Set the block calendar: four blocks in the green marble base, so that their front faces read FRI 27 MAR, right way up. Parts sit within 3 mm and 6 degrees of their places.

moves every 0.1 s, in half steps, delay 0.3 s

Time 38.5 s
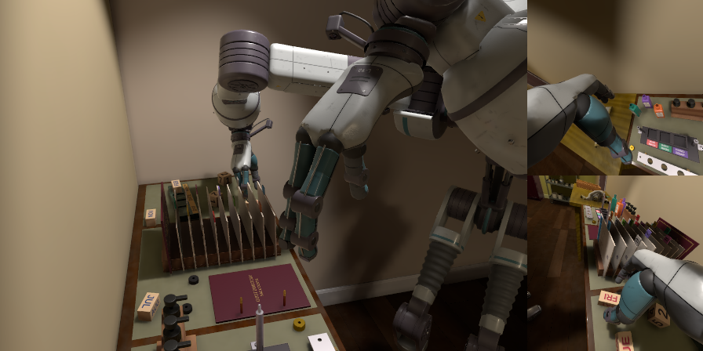C525 R495643535527596490464500407046t521513653i521604654m508554593e492533476 L521553345499600501563500578119t521514652i530370654m506370654e626564333

R504504505493560492500
R506506504492560495500
R506506504492562495500
R506506504492562496500
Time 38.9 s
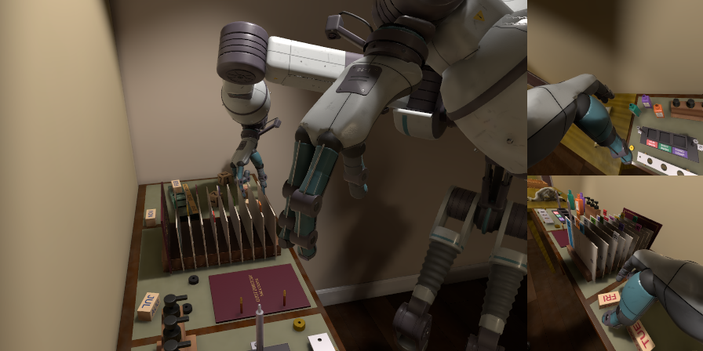C525 R495643537526593474429500430054t521508653i521608654m508554593e491529484 L520553345499600501563500578119t521514652i530370654m506370654e626564333

R507506502492560496500
R507506502490560497500
R507506502491556499500
R507506502492552501500
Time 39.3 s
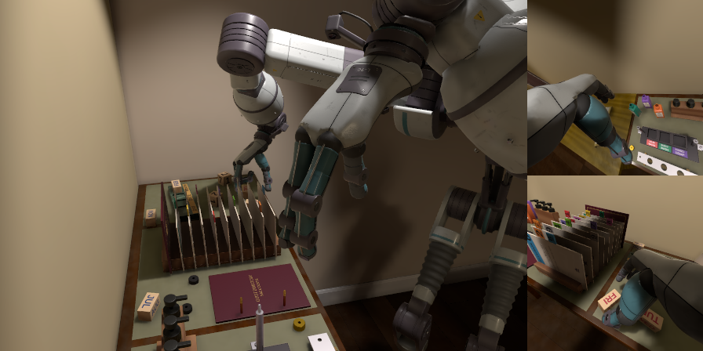C525 R496644537515590460406500467054t521508653i521608654m508554593e491525491 L520553345499600501563500578119t521514652i530370654m506370654e626564333

R507504502494544500500
R504502500496532500500
R502502499498518501500
hold
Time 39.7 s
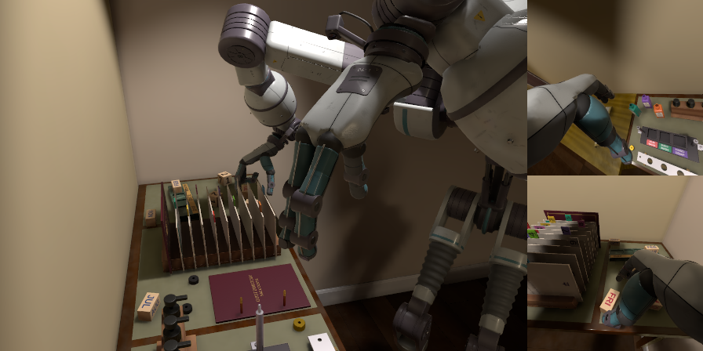C525 R497645536498587451400500505054t521507653i521609654m508554593e492521497 L520553345499600501563500578119t521514652i530370654m506370654e626564333

hold
hold
R502504499t500505500i500496500
R504510499500502500500t500506500i500494500
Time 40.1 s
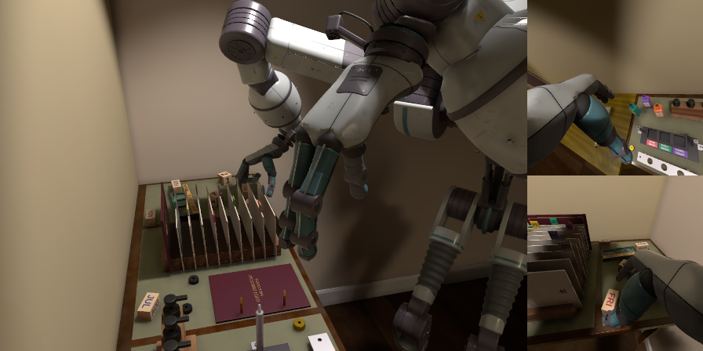C525 R497645536492586450401500517054t521507653i521609654m508554593e492519499 L520553345499600501563500578119t521514652i530370654m506370654e626564333

R501516497t500506500i500494500
R501520497t500505500i500494500
R500522500t500504500i500495500
R501520502t500504500i500495500
R500518500t500504500i500495500
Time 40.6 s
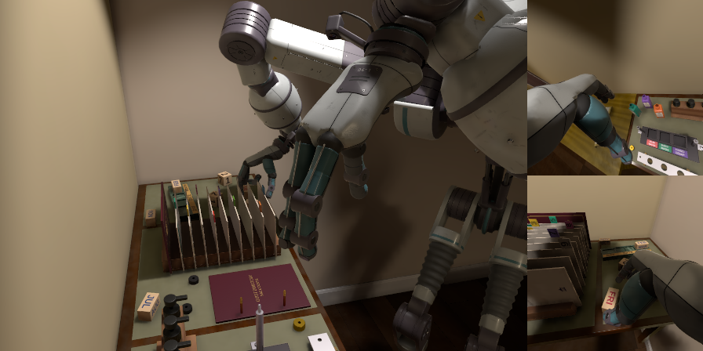C525 R497647536491586450402500517046t521513653i521603654m508554593e492519500 L520553345499600501563500578119t521514652i530370654m506370654e626564333

R500516500t500504500i500495500
R500514500t500504500i500495500
R500510500t500501500i500499500
Rt500504500i500496500m500500498
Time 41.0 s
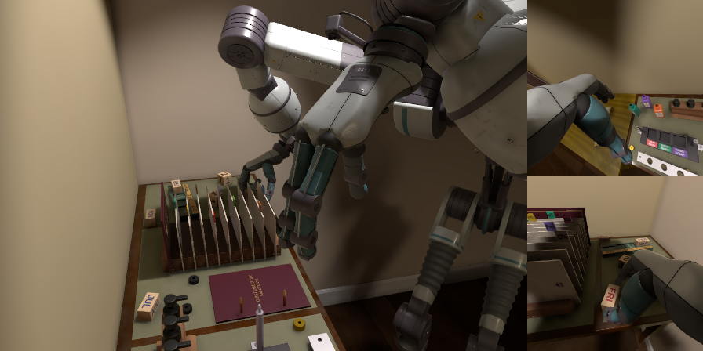C525 R497651536491586450402500517038t521518653i522597654m508554593e491522503 L520553345499600501563500578119t521514652i530370654m506370654e626564333

Rt500507499i501492499m500499496
Rt500508499
Rt500509499i501491499m500500496
R500498500m500500496
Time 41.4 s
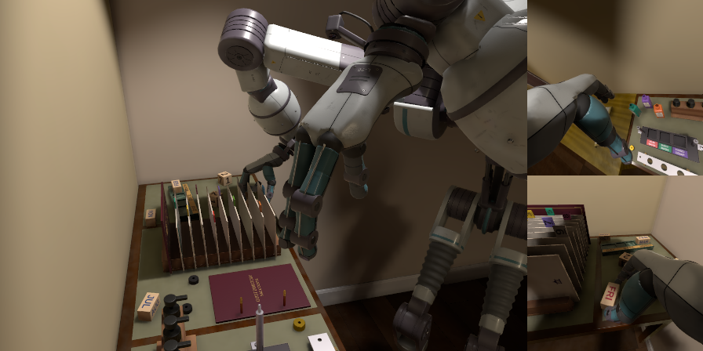C525 R497653536492586450402500517036t522519653i521595655m508554592e491523504 L520553345499600501563500578119t521514652i530370654m506370654e626564333

R496478500504498499500m500500496
R489458498507490497500m500500496
R474450495516476498500
R463456492527462498500m500500496
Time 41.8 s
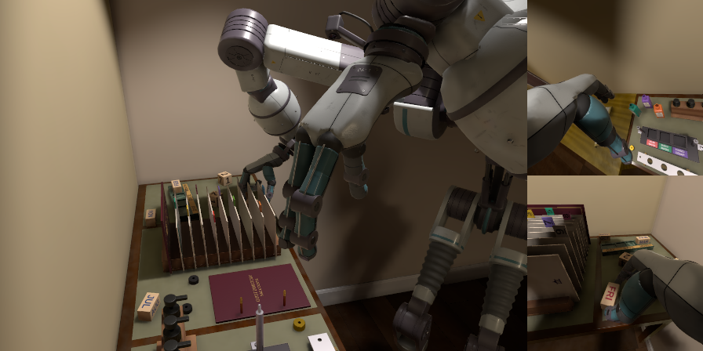C525 R497653536492586450402500517034t521519653i522594654m508554587e491523504 L520553345499600501563500578119t521514652i530370654m506370654e626564333

R453468490534454500500
R452478490536450504500m500501497
R452484490536450506500
R454486492536450510500
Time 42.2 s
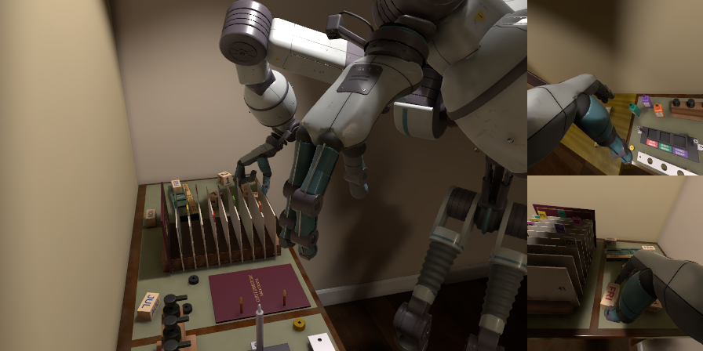C525 R493645536499592460400500502034t521519653i522594654m508554582e493518490 L521553345499600501563500578119t521514652i530370654m506370654e626564333

R456488491535450513500m500501499
R458490490533450515500
R458492490530452519500
R459492492530452523500
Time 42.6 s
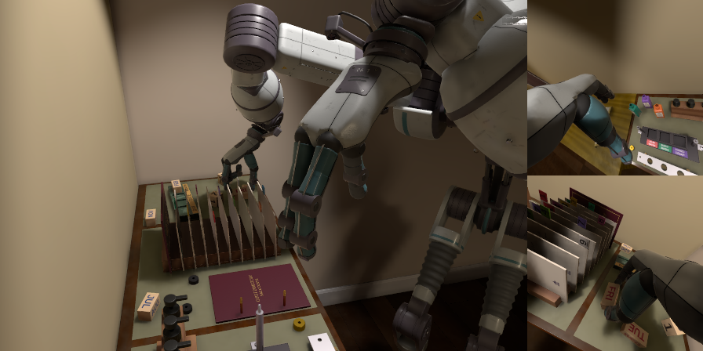C525 R484641535506599486405501468035t521519653i522594654m508555580e496520470 L520553345499600501563500578119t521514652i530370654m506370654e626564333

R459492494527450526500
R461492493525450527500
R462494495523450528500
R462496495520452531500
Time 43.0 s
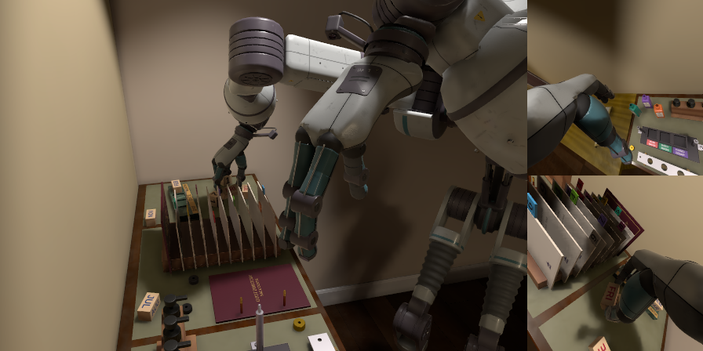C525 R474639535494599508422501437035t521519653i522594654m508556579e499526458 L520553345499600501563500578119t521514652i530370654m506370654e626564333

R461500493516452532500
R463502492515450535500
R463502492513450536500
R465504492510452537500e481496548 Le498500501
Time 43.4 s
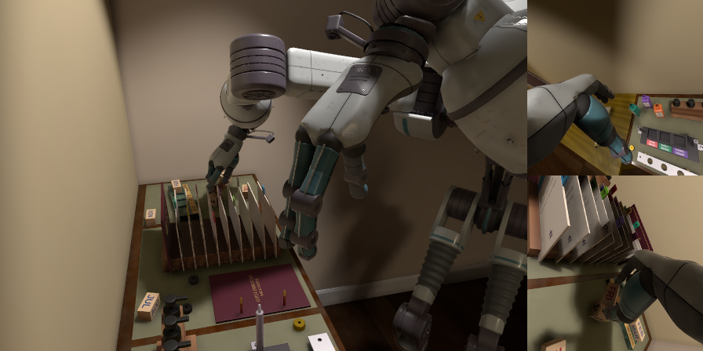C525 R465637534469593518449500414035t521519653i522594654m508556579e499533453 L520553345499600501563500578119t521514652i530370654m506370654e626564333

R462506489506452538500e476454584
R463506488502452540500e475432610
R463508488500452539500e477436628
R463514486496452536500e480450636
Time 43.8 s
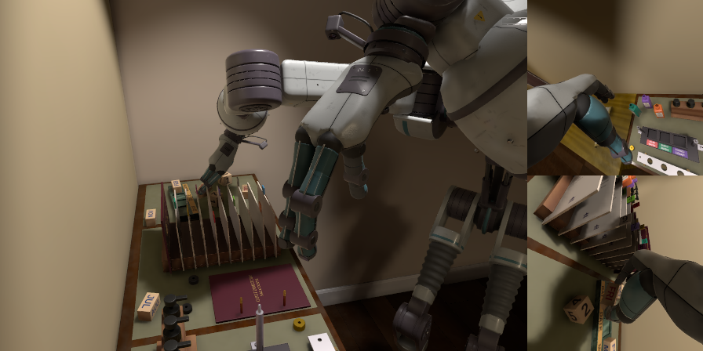C525 R456637532442581511482501402035t521519653i522594654m508556579e497538457 L520553345499600501563500578119t521514652i530370654m506370654e626564333

R466526483495458532500e484472630
R471538481493466528500e485506604
R484544487496478517500e487528562
R493538492
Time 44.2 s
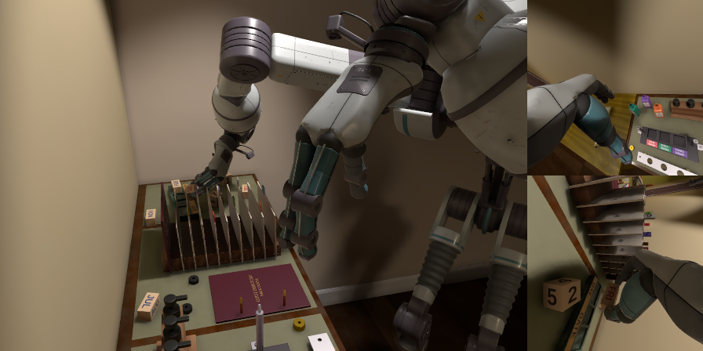C525 R448639528422562488516501401035t521519653i522594654m508556579e492526481 L521553345499600501563500577119t521514652i530370654m506370654e626565333

R499522496500498500500
R502508499500500500500
hold
hold
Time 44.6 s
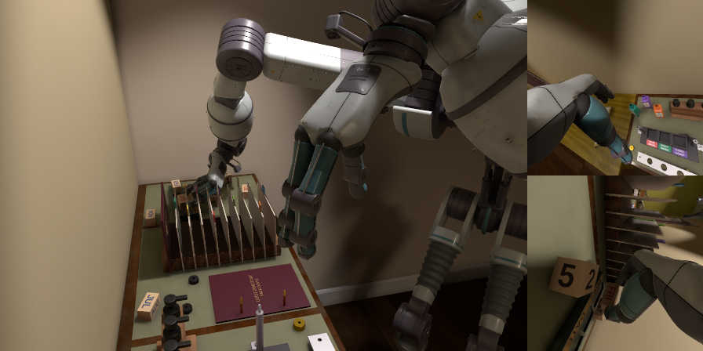C525 R443646524418550472532501405035t521519653i522594654m508556579e490529496 L520553345499600501563500578119t521514652i530370654m506370654e626564333

R499504503
R498508505498498501500
R497510503
R499508503
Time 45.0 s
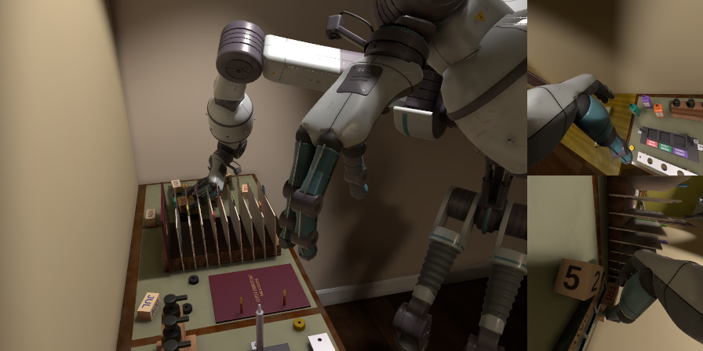C525 R444647524418550472532501405035t521519653i522594654m508556579e489530497 L520553345499600501563500578119t521514652i530370654m506370654e626564333

R500510500
R503512501
R500510500
R500508500
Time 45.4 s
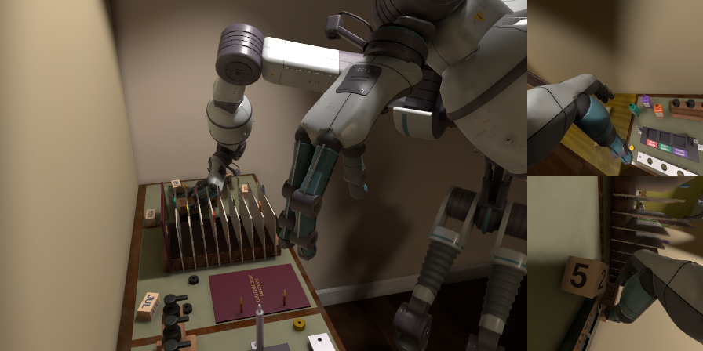C525 R443649525418550471533500406035t521519653i522594654m508556579e489531498 L520553345499600501563500578119t521514652i530370654m506370654e626564333

hold
hold
hold
Rt501504500i500496500
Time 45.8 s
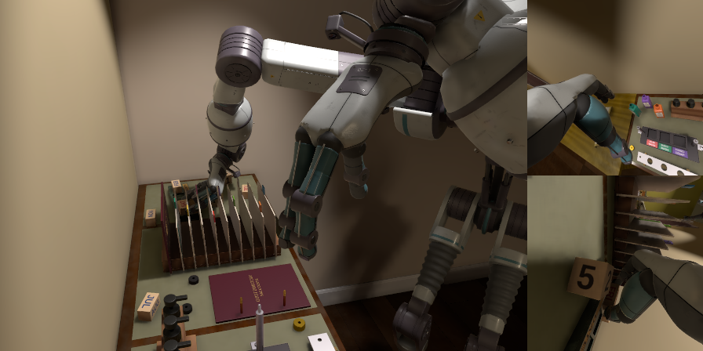C525 R443651525418550471533500406035t521519653i521594654m508556579e489533499 L520553345499600501563500578119t521514652i530370654m506370654e626564333

Rt500501500i500500501
Rt500499500i500501500
hold
Rt500499500i500501499
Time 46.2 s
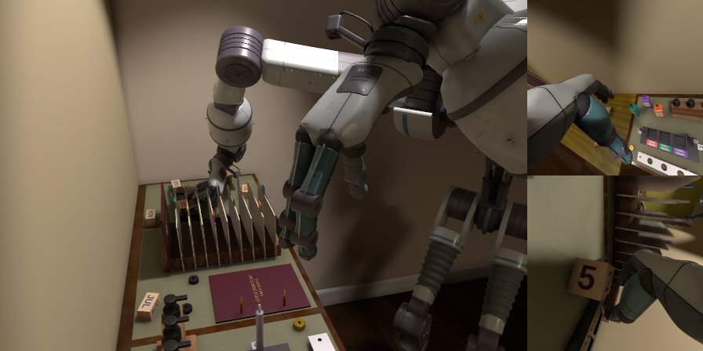C525 R443651525418550471533500406036t520519653i521594655m508556579e489533499 L520553345499600501563500578119t521514652i530370654m506370654e626564333

Rt500499500
Rt500495500i500505500m500500501
Rt501493500i500507500m500499506
Rt501495500m500498509
Rt501498500m500498509
Rm500500507
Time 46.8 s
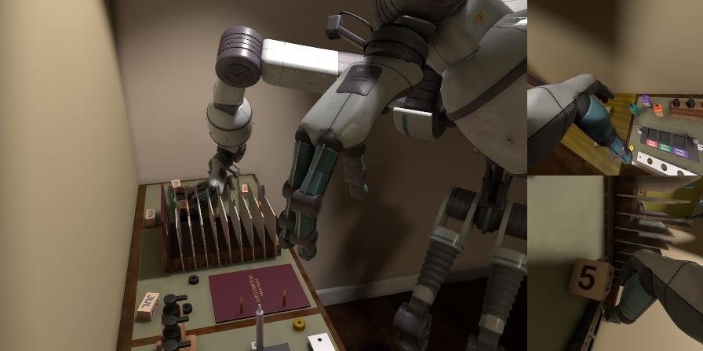C525 R443651525418550471533500406040t520516653i521598654m508556579e489533499 L520553345499600501563500578119t521514652i530370654m506370654e626564333

Rm500501505
hold
hold
R500480500
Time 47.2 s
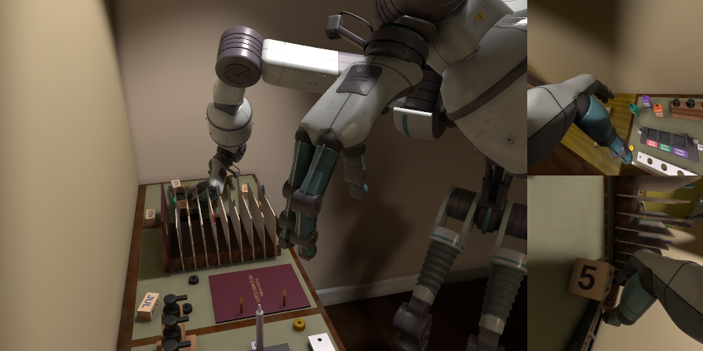C525 R443651525418550471533500406047t521511653i521603654m508553590e489533499 L520553345499600501563500578119t521514652i530370654m506370654e626564333

R503462503500502500500
R511454511502512493500
R522460519505524485500
R533472520504536477500
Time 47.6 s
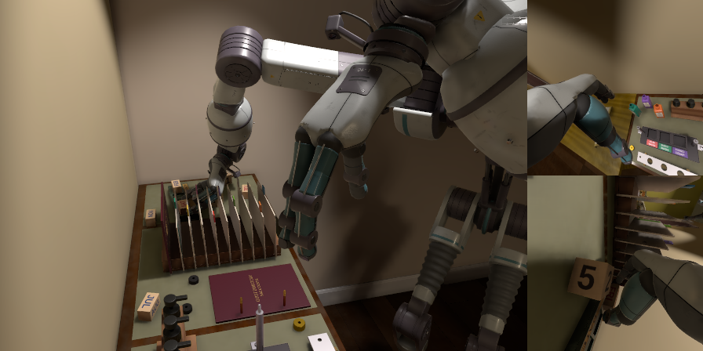C525 R443650525418550471533500406047t521511653i521603654m508554592e489532499 L520553345499600501563500578119t521514652i530370654m506370654e626565333

R539484518505544473500
R541494519502548471500
R540498521501548470500
R541500525497548469500
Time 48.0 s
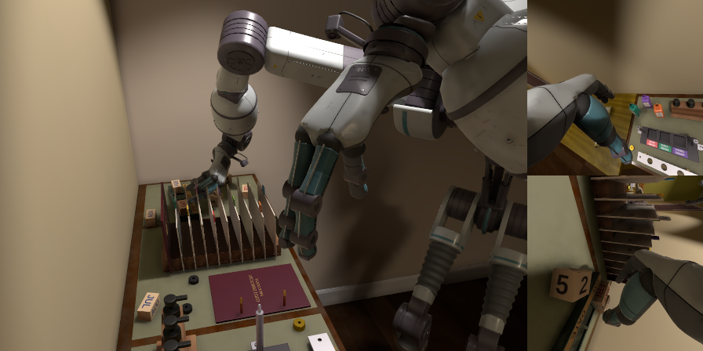C525 R447642529420558485519500402047t521511653i521603654m508554592e491523493 L520553345499600501563500578119t521514652i530370654m506370654e626564333

R538502526495548470500
R535502525494546472500
R532504522493540475500
R527502520492532479500
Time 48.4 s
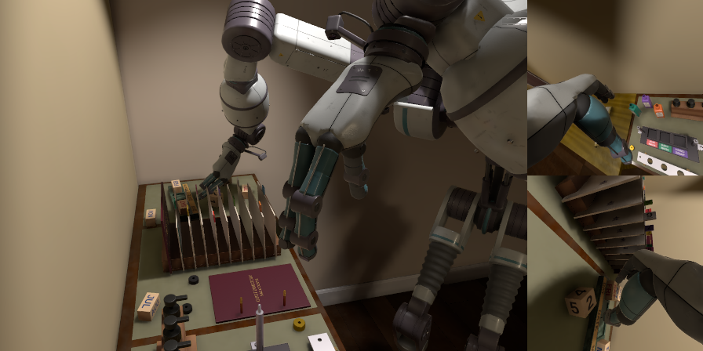C525 R456642534433574510485500401047t521511653i521603654m508554592e495514485 L520553345499600501563500578119t521514652i530370654m506370654e626564333

R519502516493526486500
R510502509496514491500
hold
R500500500500500500500
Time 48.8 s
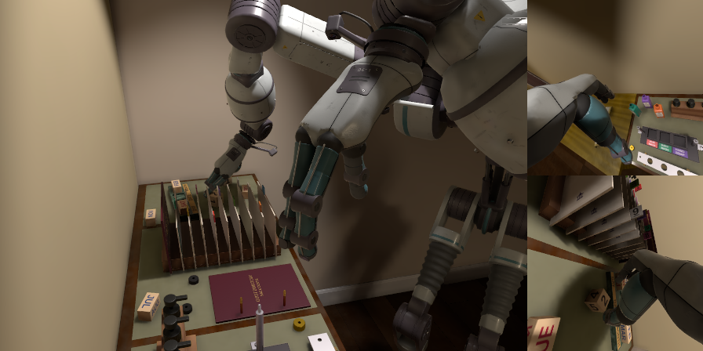C525 R464643539452585523457500410047t521511653i521603654m508554592e497509484 L520553345499600501563500578119t521514652i530370654m506370654e626564333

hold
hold
R500504500t500502500i500497500
R500510500t500506500i500494500
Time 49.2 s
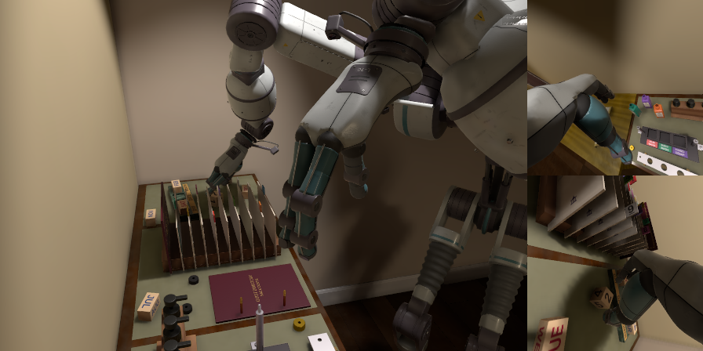C525 R465644541457587524452500413047t521511653i521603654m508554592e498508483 L520553345499600501563500578119t521514652i530370654m506370654e626564333

R500516500
R500518500t500505500i500495500
R500518500502502499500t500504500i500495500
R500518500t500504500i500495500
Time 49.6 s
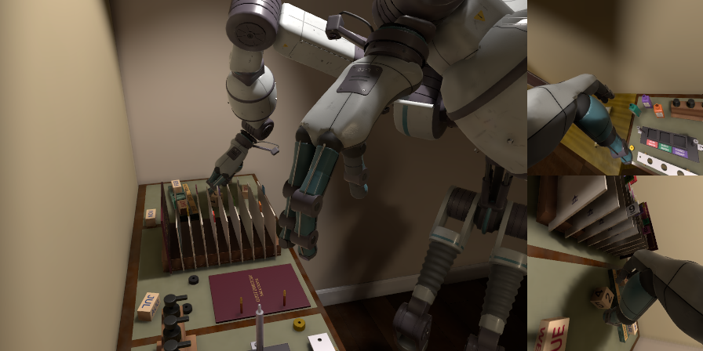C525 R466644541457587524452500413044t521513653i521600654m508554592e497509484 L520553345499600501563500578119t521514652i530370654m506370654e626564333

R502518499500500500500t500504500i501495500
R502518499t500504500i501496500
R500516500t500504500i500496500
R500514500t500504500i500496500e496506512
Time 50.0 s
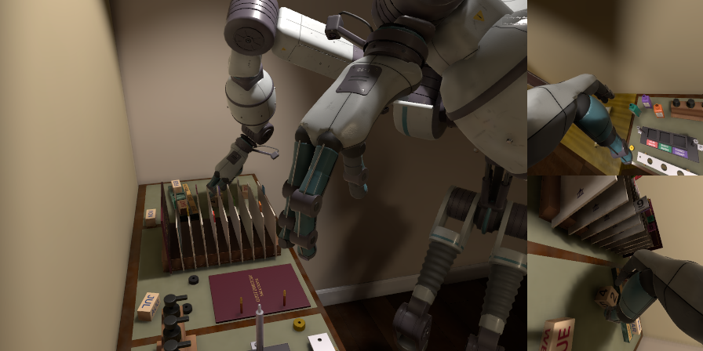C525 R465648541457587525451501413035t521519653i521594654m508554592e496512484 L520553345499600501563500578119t521514652i530370654m506370654e626564333

R500512500t500504500i500496500
R500508500t500504500i500496500
Rt500504500i500496500
Rt500504500i500496500
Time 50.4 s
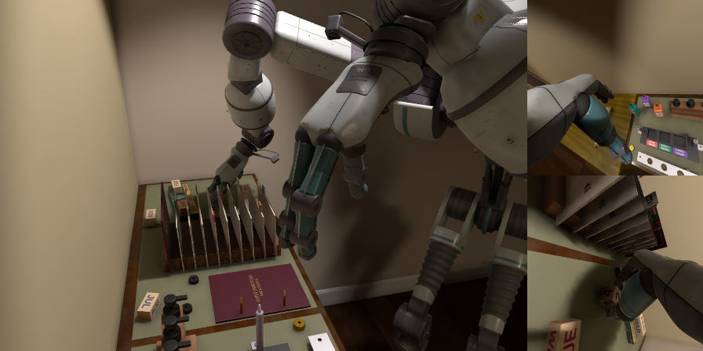C525 R466651541457587524451500413028t521524653i522589654m508554592e495514486 L520553345499600501563500578119t521514652i530370654m506370654e626564333

R500500500t500504500i500496500
Rt500502500i500498500
R500496500t501505499i501495499m500500497
R498478501499504496500t501508498i501493498m500499496
R498460501495510491500m500500496
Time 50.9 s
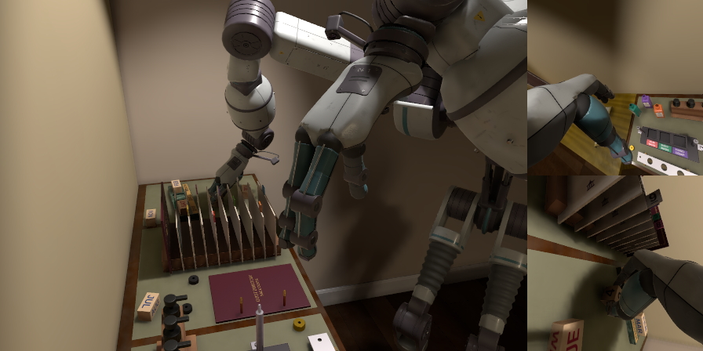C525 R466653541457587524451500413021t521528653i522585655m508554592e495514487 L520553345499600501563500578119t521514652i530370654m506370654e626564333

R496454501489522483500t500509498i501492498m500500496e521460477
R497464503483534477500m500500496e516480462
R495478504477542472500t500508499m500500496e511486472
R494488507474546469500m500500496e504498483
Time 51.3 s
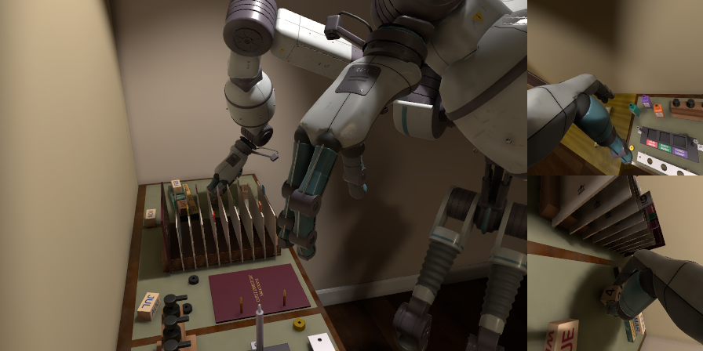C525 R465649541460588524448500414020t522529653i523585654m509554589e496511486 L520553345499600501563500578119t521514652i530370654m506370654e626564333

R495494508470546471500e499506496
R495496510467546476500m500500496e496500518
R497498510466548478500e492508524
R500498511463548482500e489514528
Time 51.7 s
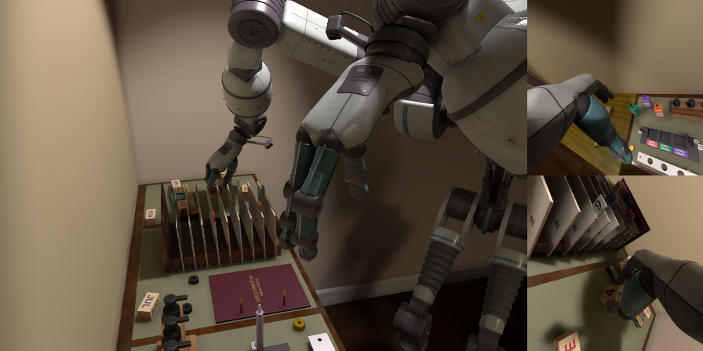C525 R466644541483597518427500431020t521529653i523585654m509554584e499507481 L520553345499600501563500578119t521514652i530370654m506370654e626564333

R500500511462546484500m500501498e489514532
R502502512461546487500e485524535
R500500513460546491500e488516543
R504502511459546494500e491508557
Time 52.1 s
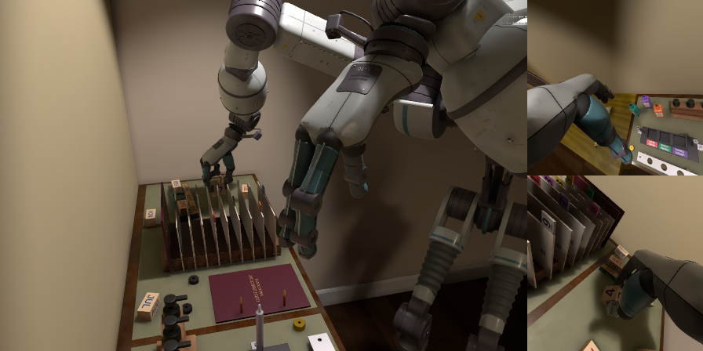C525 R466643542502600496409501459020t521529653i523585654m509554580e497509484 L521553345499600501563500578119t521514652i530370654m506370654e626564333

R505502509459546498500e490516553
R506504511460546500500e491518555
R506506511461546504500e490524547
R508506510460546507500e491526550
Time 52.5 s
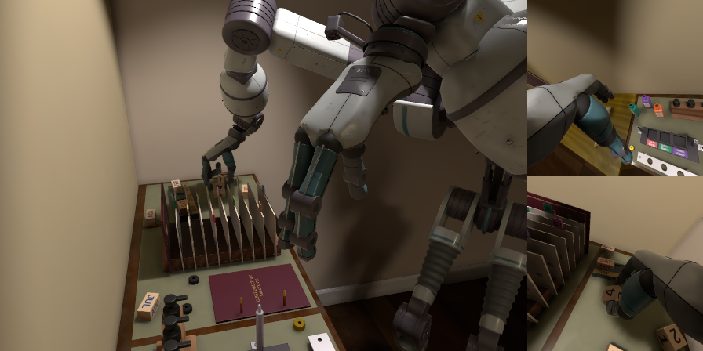C525 R466643543504595468400501491020t521529653i523585654m509555578e495512493 L520553345499600501563500578119t521514652i530370654m506370654e626565333

R510506509459546511500e495516562
R509508507461546515500e495518562
R511514507464546518500e494526558
R510520505467544519500e497530572
